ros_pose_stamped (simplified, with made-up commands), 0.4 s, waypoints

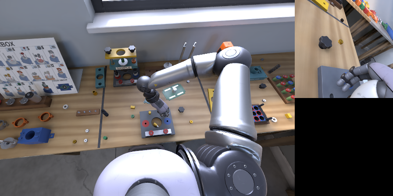R 323 -101 37, 0 0 -100, -71 -71 0, 27, tips 13 19 104, 20 59 105, 5 60 105, -8 34 56. Base. Head -6 63. Camera 114 -8 614, 45 -4 -89, -10 -99 0
pose: {position: {x: 0.3228, y: -0.1007, z: 0.0365}, orientation: {x: -0.924, y: 0.383, z: 0.001, w: 0.001}}
gripper: {position: 0.0275}
thumb: {thumb_x: 0.0128, thumb_y: 0.0195, thumb_z: 0.1040}
index: {index_x: 0.0197, index_y: 0.0591, index_z: 0.1048}
middle: {middle_x: 0.0051, middle_y: 0.0600, middle_z: 0.1054}
ring: {ring_x: -0.0084, ring_y: 0.0339, ring_z: 0.0556}
base: {forward: 0.0000, left: 0.0000, turn_left: 0.000}
head: {pan: -0.100, tilt: 1.098}

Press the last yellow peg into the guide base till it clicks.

gripper: {position: 0.0426}
thumb: {thumb_x: 0.0128, thumb_y: -0.0009, thumb_z: 0.1052}
index: {index_x: 0.0157, index_y: 0.0806, index_z: 0.1060}
middle: {middle_x: 0.0041, middle_y: 0.0387, middle_z: 0.0833}
ring: {ring_x: -0.0084, ring_y: 0.0339, ring_z: 0.0557}
base: {forward: -0.0001, left: 0.0001, turn_left: 0.000}
head: {pan: -0.099, tilt: 1.096}
